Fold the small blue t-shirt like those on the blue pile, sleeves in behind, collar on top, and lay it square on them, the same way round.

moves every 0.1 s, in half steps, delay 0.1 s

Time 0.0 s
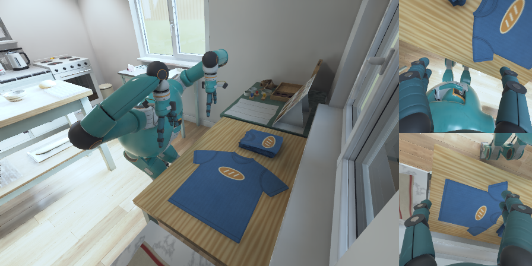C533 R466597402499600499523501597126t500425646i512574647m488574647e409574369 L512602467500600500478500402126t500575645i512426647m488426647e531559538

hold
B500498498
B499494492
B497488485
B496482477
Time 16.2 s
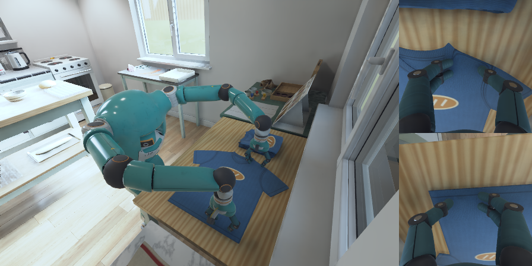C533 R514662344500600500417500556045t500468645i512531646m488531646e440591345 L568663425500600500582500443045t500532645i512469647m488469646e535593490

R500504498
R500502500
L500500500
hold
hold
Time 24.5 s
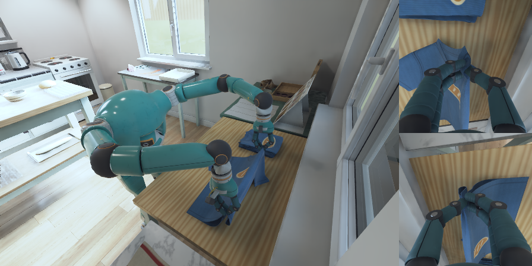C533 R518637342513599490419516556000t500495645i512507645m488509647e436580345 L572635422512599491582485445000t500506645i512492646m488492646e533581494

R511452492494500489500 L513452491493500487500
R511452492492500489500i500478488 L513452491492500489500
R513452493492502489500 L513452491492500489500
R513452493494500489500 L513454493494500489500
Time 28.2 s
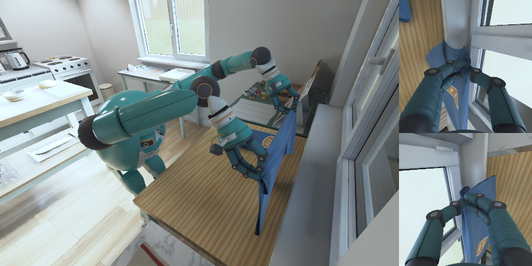C533 R534584331553577463437564543000t500495645i512506645m488509646e431561351 L588581411552577464564437456000t500506645i512493646m488492646e527563494

R477520517503500505500 L475520517503500505500
R471524520504500507500 L469526521503500505500
R468530523506500507500 L466530523506500507500
R466532523506500507500 L466532525506500507500
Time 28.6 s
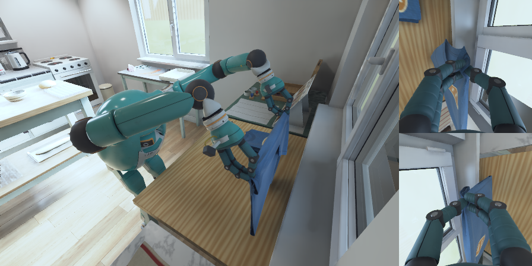C533 R528589335549580465434560545000t500495645i512506645m488509646e426562347 L582587415550580466566440455000t500506645i512493646m488492646e528564501

R466534523506500507500e475498487 L466532523506500507500
R466534523506500507500 L466532523504500507500
R468534521504500507500 L468534523504500507500
R468536521504500507500 L468536523506500507500
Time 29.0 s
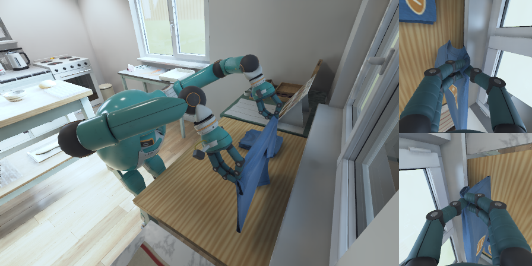C533 R521595340546583468432556547000t500495645i512506645m488509646e422561345 L575593420546583469569444453000t500506645i512493646m488492646e528565506

R469536521506500507500 L468534521506500507500e499500523
R469536521506500507500t500530479 L468534521506500507500
R469536521506500507500 L468536521504500507500
R469536521505500505500 L470538522504500507500
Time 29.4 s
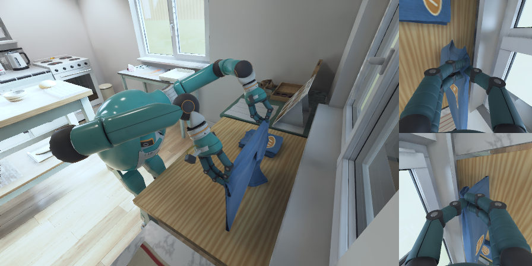C533 R514603345542586470429551549000t500495645i512506645m488509646e418563342 L568600424542586472571449451000t500506645i512493646m488492646e529566512

R471536520503500505500 L472536522506500507500
R475534517504500507500 L473534520506500507500
R478530515 L477530515503500505500
R484524511503500504500 L484522511503500504500
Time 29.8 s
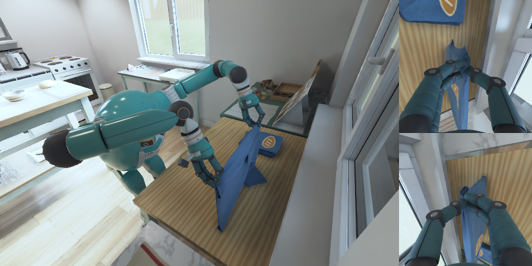C533 R508611349538589473427546550000t500495645i512506645m488509646e415565340 L562608429538589475574454450000t500506645i512493646m488492646e529568516

R487516509503500504500 L489516508503500504500
hold
R498502500 L498504502
L498500500
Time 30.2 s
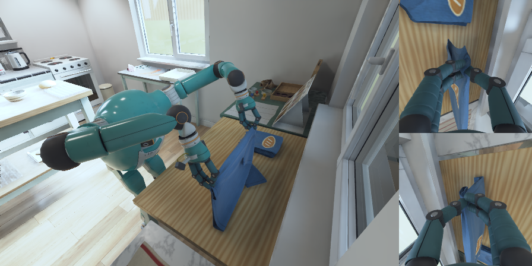C533 R505614351536590474426544551000t500495645i512506645m488509646e414566339 L559612431536590476575457449000t500506645i512493646m488492646e529569518

hold
hold
hold
hold
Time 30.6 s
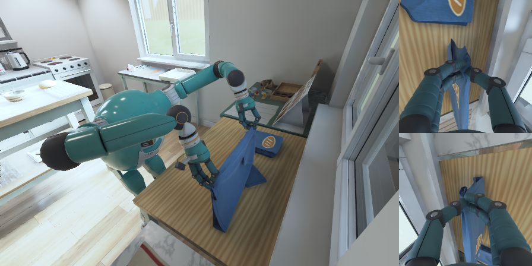C533 R505614351536590475426544551000t500495645i512506645m488509646e414566339 L559612431536590476575457449000t500506645i512493646m488492646e529569518

hold
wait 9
R496506503 L496504503
R491512506502500502500 L491510506500500502500
R484518509 L486518511
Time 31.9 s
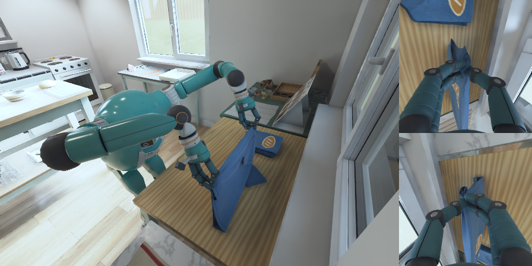C533 R504615351536590475426544551000t500495645i512506645m488509646e413566339 L558613431536590476575457449000t500506645i512493646m488492646e529570518

R480522514503500504500 L480524514503500504500
R477528517503500505500 L475528517503500505500
R473532518503502505500e489500496 L471532520503500505500
R471534518503502505500 L471534520503500505500
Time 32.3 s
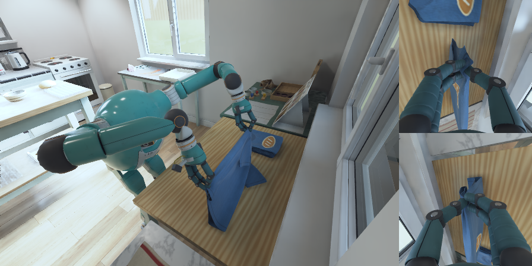C533 R500621355533592477424540552000t500495645i512506645m488509646e411567338 L554618434533592478576460448000t500506645i512493646m488492646e529571522

R471534520503500505500 L471534520503500505500
R471536520503500505500 L471534520503500505500
R471534518503500505500 L471532520503500505500
R471534518503500505500 L469532521503500505500e497502513
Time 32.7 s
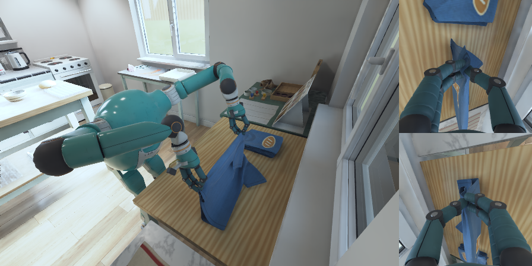C533 R494627358530593478424537553000t500495645i512506645m488509646e410568337 L548625438530593479577463448000t500505645i512493646m488492646e529573524

R471534520503500505500 L469534521505500505500e497500513
R471534520503500505500 L471532520503500505500
R471534518505500505500 L471534520503500505500
R471534518505500505500 L471534520503500505500
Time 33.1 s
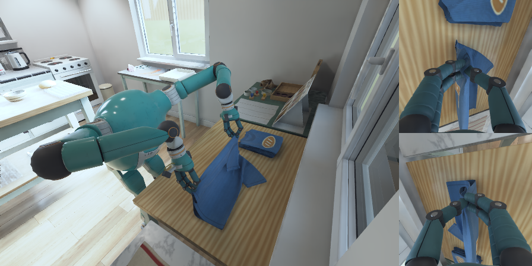C533 R487634363526594480422533553000t500495645i512506645m488509646e408570336 L541632442527595482578468447000t500505645i512492646m488492646e528574527

R473534518503500505500 L471532520503500505500
R473534520503500505500 L471532520505500505500
R471536520503500505500e498504498 L471536520506500507500
R473536518505500505500 L471536520504500507500
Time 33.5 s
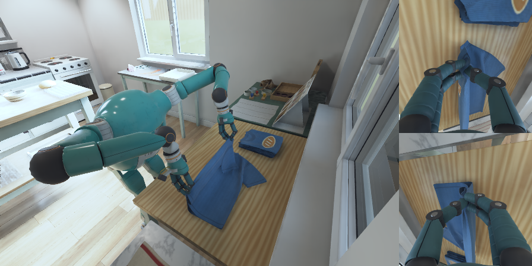C533 R481642367523596483421528554000t500495645i512506645m488509646e407573334 L535639447523596484579472446000t500505645i512492646m488492646e528576530

R473534518505500505500 L471534520503500505500
R473536518504500507500 L473534520505500505500
R473536518504500507500 L473536518506500507500
R471536520506500507500 L471534520504500507500
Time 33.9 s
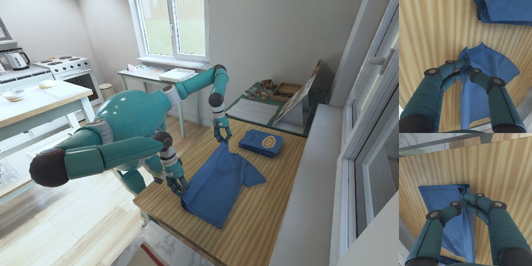C533 R475649371519597486420523555000t500495645i512506645m488509646e407575334 L529647451519597488580477445000t500505645i512492646m488492646e529578531

R471534520505500505500 L471532520503500505500e499502504
R471534518503500505500 L469532521503500505500
R471532520503500505500 L469530521504500507500
R470530522506500507500 L470530522506500507500
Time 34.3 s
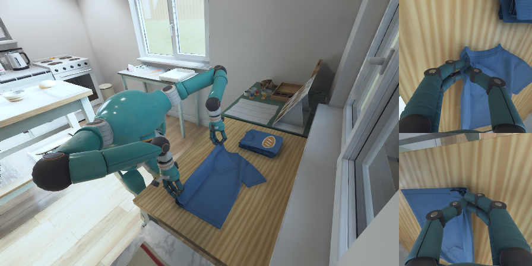C533 R468658376514598489419518556000t500495645i512506645m488509646e408578333 L522655456514599490581483444000t500505645i512492646m488492646e529580533

R468528523506500507500 L468528521506500507500
R469524519504500507500e504504499 L469524519506500507500
R475520515504500507500 L473518518506500507500
R480514514503500505500 L480514514503500505500
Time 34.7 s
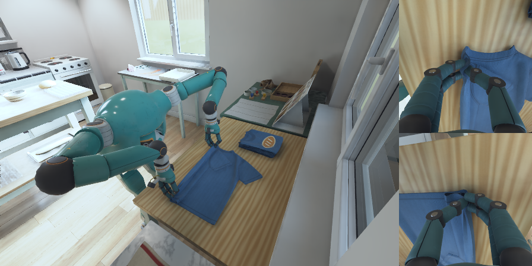C533 R462663380510599493418512556000t500495645i512506645m488509647e408580332 L516660460510599494582489444000t500505645i512492646m488492646e529581533

R486510511503500504500 L486510511
R491506506 L493504506500500502500
hold
L500500500
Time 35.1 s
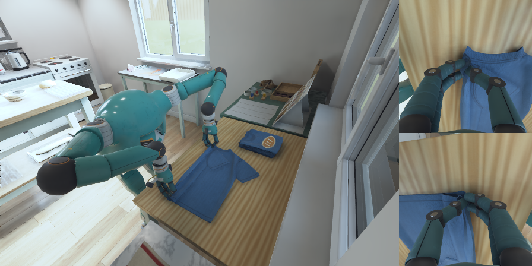C533 R459664383507600494418509556000t500496645i512506645m488509646e409580332 L512662462507600495582492444000t500505645i512492646m488492646e529582533

hold
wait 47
R496504501503500504500 L498500502502500502500
R494504501t500521486i500486492m500481490 L496500503t500478485i500518490m500518490
R494504501t500499496i500503498m500499497 L496498503502500502500t500500496i500499497m500499497
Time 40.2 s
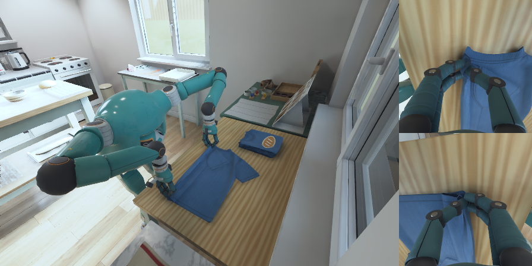C533 R458664383506600495418508556000t500496645i512506645m488509647e408580332 L512662463506600496582493444000t500505645i512492646m488492646e529582533

R495504503501502504500t500480500i500519501m500515500 L495498503503500504500t500519500i500483500m500483500
R495502503503502504500t500475502i500523502m500519501 L495498503t500524501i500479501m500479501
R495500503503500504500t500474502i500521502m500520501 L495500503500500502500t500524502i500480502m500479502
R496498503t500481501i500510501m500510501 L495498503501500504500t500511501i500490501m500490501
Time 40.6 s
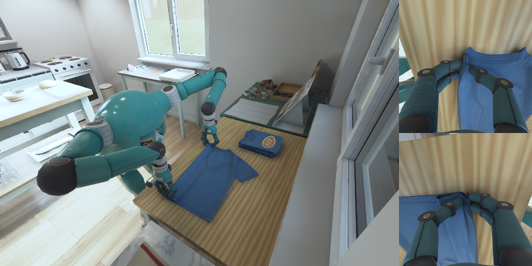C533 R457665383504600496418506557028t500477645i512523646m488522646e408581332 L511662463504600498582495444029t500524645i512477646m488477646e529582533

R496500503502500502500t500488500i500503500m500505500 L495498503t500503500i500497500m500497500
R496500503503500504500m500501500 L496500503503500504500t500499500m500501500
R495498503t500498500i500499500m500499500 L495500503
R496498503501500504500t500501500 L495500503502500502500
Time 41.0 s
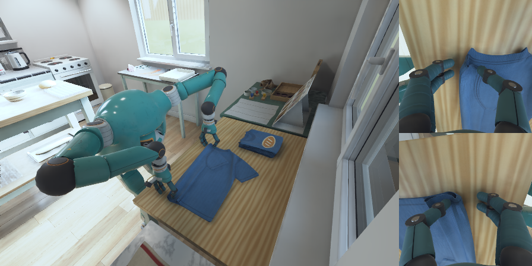C533 R456665384502600498418503557049t500463645i512529646m488529647e408581332 L510662464502600498583497444042t500530645i512472646m488471646e529582533

R495498503503500504500t500503500 L496498503503500504500
R495500505t500504500 L496498503
R495498505502500502500t500506500 L495498503501500504500
R493492506503500504500t500506500 L491490506503500504500
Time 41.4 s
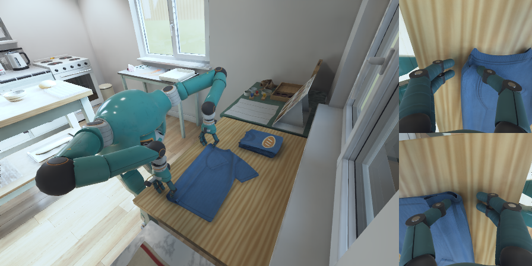C533 R455664385501600499418501557046t500465645i512528646m488528647e408581332 L509661465500600500583500444041t500530645i512472646m488472646e529582533

R489484506503500505500t500505500 L489484508505500505500
R489480506504500507500 L491480506503500505500
R493478506503500505500 L495478503503500505500
R499478504503500504500 L496478503
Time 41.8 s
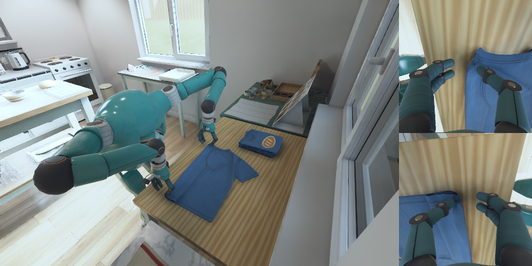C533 R453661386497600501418497557040t500471645i512528646m488528647e407579332 L507658466497600502582504444041t500530645i512472646m488472646e528581534

R500478500 L500478502
R500478500500500500500 L500478500
R500476500500500498500e491482504 L502478498
R500476500 L502478498500500498500
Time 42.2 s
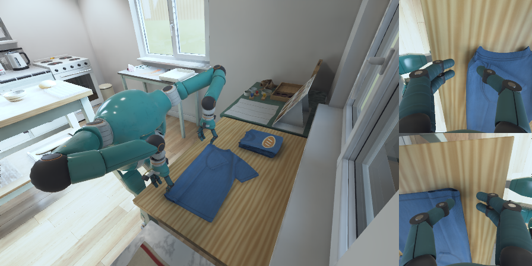C533 R453656387496600502418495557040t500471645i512528646m488528647e406576333 L506653466495600503582506444041t500530645i512472646m488472646e527579535

R502476500 L502476500
R504476499 L504474499
R504476497500500498500 L504476497e495484503
R502486498 L502486498
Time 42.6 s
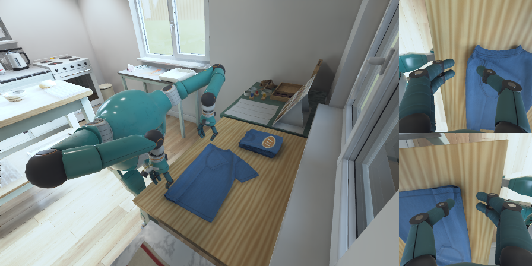C533 R453651386496600502418496557040t500471645i512528646m488528647e404574333 L507648466496600503582505444041t500530645i512472646m488472646e526577536

R500496500
hold
hold
L500500500498500498500
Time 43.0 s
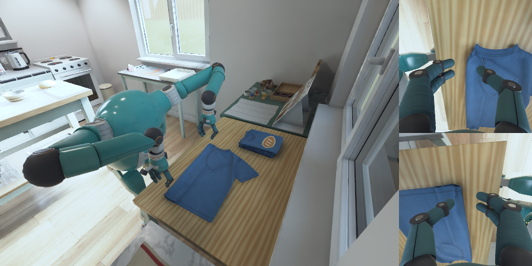C533 R453649386497600502418497557040t500471645i512528646m488528647e404574333 L507646466496600503582505444041t500530645i512472646m488472646e526576536

hold
R504498497t500504500i500495500m500495500 L503500495t500496500i500505500m500504500
R509494494 L510496488
R518492488t500501500i500500501m500499500 L520492478t500496500m500504500
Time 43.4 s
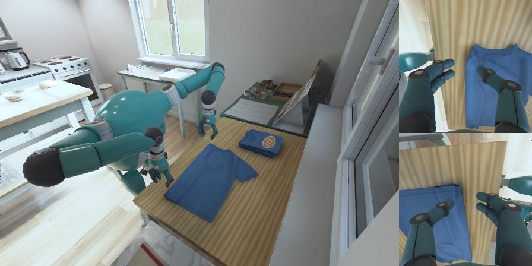C533 R454649386497600502418497557038t500472645i512527646m488527647e404574333 L507646466497600502582504443039t500529645i512473646m488473646e526576536

R527488482t500508498i500495499m500494498 L528488466t500497500
R534488479498500498500t500502500i500499500m500499500 L534488456500500498500t500489497i500508498m500509498
R540488476t500506499i500494499m500494499 L541490451t500497500i500503500m500502500
R543490473t500498501i500500501m500501501 L545492448t500491497i500508498m500507498
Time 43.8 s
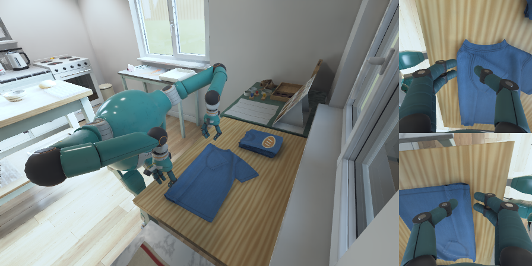C533 R459647382497600501418497557027t500478644i512523646m488522646e405573334 L513644459497600502582504444028t500523645i512478646m488478646e528576530

R543492473e515498503 L544492446498500498500t500505502i500497501m500497501
R543494473500500498500i500502500e518494507 L544494446i500496501
R545494472 L545496448
R545496472497500496500 L545500448499500496500
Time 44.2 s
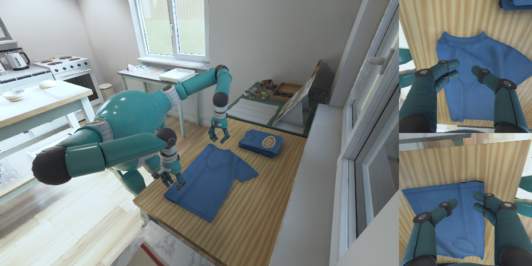C533 R469645377498600501418498557029t500476645i512522647m488522647e409573335 L522642447498600501582503443025t500522645i512480646m488479646e531576520

R543500473 L545502448e505498456
R543502473 L545502450
R543502473 L545502450
R543506473 L545506450
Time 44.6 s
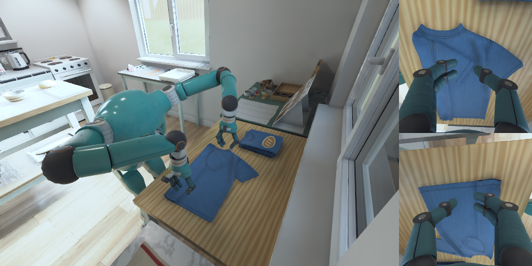C533 R478645371499600500418500557029t500476645i512523646m488523647e414574336 L532642436499600501582501443029t500524646i512477646m488478646e533576509

R545512472 L545512450
R546516474 L545518450
R544520475 L543522452
R545524472 L543526452
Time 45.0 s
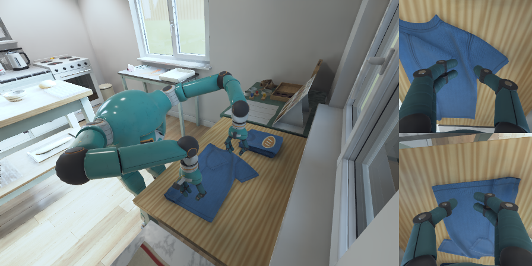C533 R488648365499600500418499557030t500476645i512523646m488523647e420577337 L542645425499600501582502443029t500524646i512477646m488478646e533580498

R545528472 L543528452
R542530475 L542530455
R536528478e531514512 L539530459
R531524481 L530524469
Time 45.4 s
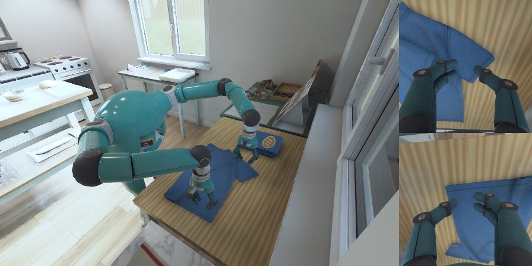C533 R499654358499600500418499557030t500476645i512523646m488523647e429582340 L552652414499600501582502444029t500524646i512477647m488478646e532587483

R524516487 L522518477
R513512493 L514512487
R505504497
hold
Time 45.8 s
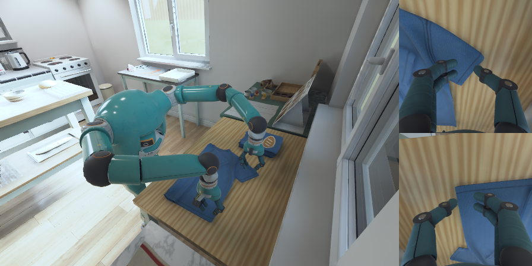C533 R503657356499600500418500557030t500476645i512523646m488523647e431584341 L557655410499600501583501444029t500524646i512477647m488478646e531589479

hold
hold
R500502500 L500502498
R498506500 L500506498
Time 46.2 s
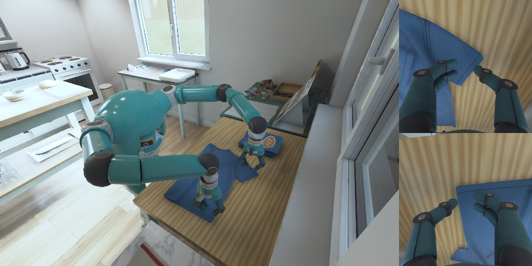C533 R503658356500600499418500557030t500476645i512523646m488523647e431584341 L557655410500600501583501444029t500524646i512477646m488478646e531589479

R496512501 L500512500498500500500
R496516503 L500516502
R496518503 L500518502
R496520503 L500520502500500498500
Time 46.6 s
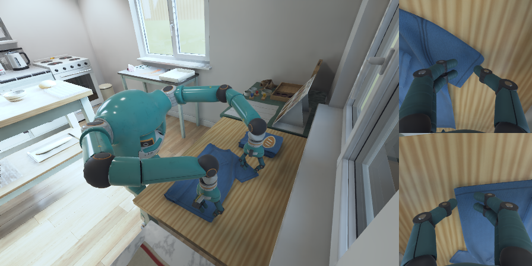C533 R502660356500600499418500557030t500476645i512523646m488523647e431585340 L557658410499600500582501443029t500524646i512477647m488478646e531590479

R496520501502500500500 L500518500
R496518501 L500516502
R498512500 L500512502
R500508502 L500508502
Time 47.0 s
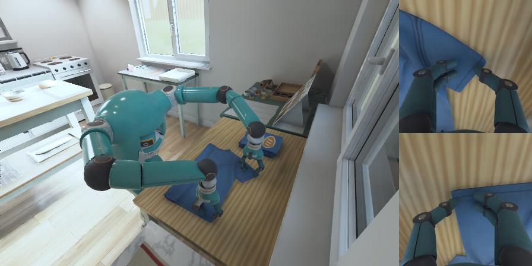C533 R502664357500600500418500557030t500476645i512523646m488523647e431587340 L557662410500600500582500443029t500524646i512477647m488478646e532592480

R500504502 L500504500
hold
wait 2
L500502500
R500504500 L500504500
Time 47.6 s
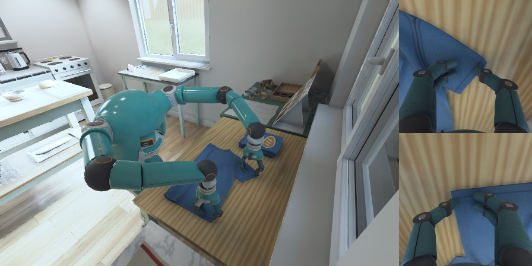C533 R502665357500600500418500557030t500476645i512523646m488523647e431587340 L557662410500600500582500443029t500524646i512477647m488478646e532593480

R500508500 L500506500
R500508500 L500508500
R500508498 L500508500
L500508500
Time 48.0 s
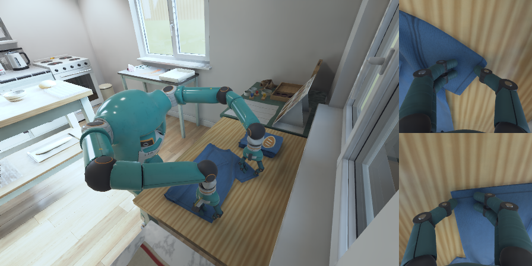C533 R502666357500600500418500557029t500476645i512523646m488522646e431588340 L557663410500600500582500443030t500524646i512477646m488478646e532593480

hold
R500508500i500500501
Lm500499501
Rm500501501
Ri500501501m500502501
Rt500504500i500496500m500496500 Lt500495500i500504500m500505500
hold
Rt500505500i500496500m500496500 Lt500495500i500504500m500505500
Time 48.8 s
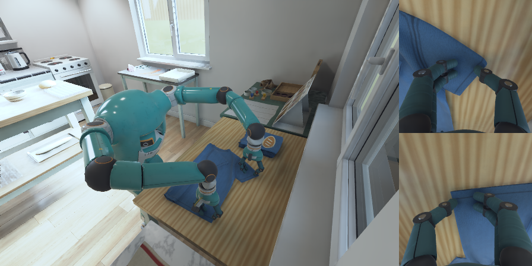C533 R501666357500600501418499557026t500478645i512521646m488521646e431588340 L557663410500600500582499443026t500522646i512479646m488479647e532593480

Rt500505500i500496500m500496500 Lt500495500i500504500m500505500
Ri500496500m500496500 Lt500495500i500504500m500505500
Rt500504500 Lt500495500i500504500m500505500
Rt500504500i500497501m500497501 Lt500495500i500504500m500505500
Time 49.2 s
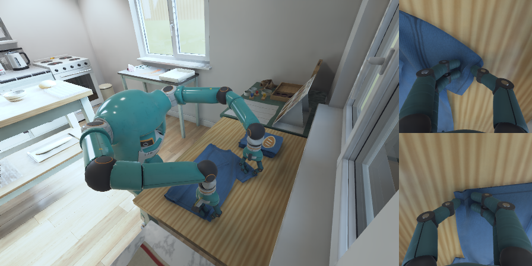C533 R501666357500600501418499557016t500483645i512517646m488516646e431588340 L557663410500600500582499443015t500516645i512483646m488485646e532593480

Rt500504500i500497501m500497501 Lt500495500i500504500m500505500
Rt500504500i500497501m500497501 Lt500495500i500504500m500505500
Rt500504500i500496500m500496500 Lt500495500i500504500m500505500
Rt500504500i500495500m500495500 L502508500t500496500i500504500m500505500
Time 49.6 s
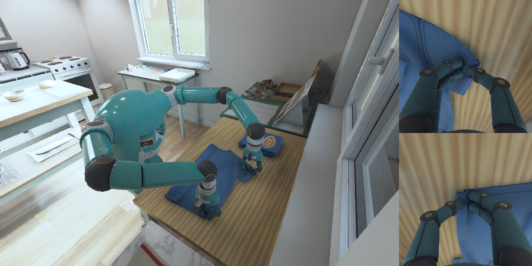C533 R501666357500600501418499557009t500487645i512514646m488514646e431588340 L557663410500600500582499443006t500511645i512487646m488489646e532593480

Rt500505500 Lt500496500i500504500m500505500
Rt500505500i500496500m500496500 Lt500496500i500504500m500505500
Rt500505500i500496500m500496500 Lt500495500i500504500m500505500
Rt500506499i500496500m500496500 L500510500500498500500t500497500i500504500m500503500
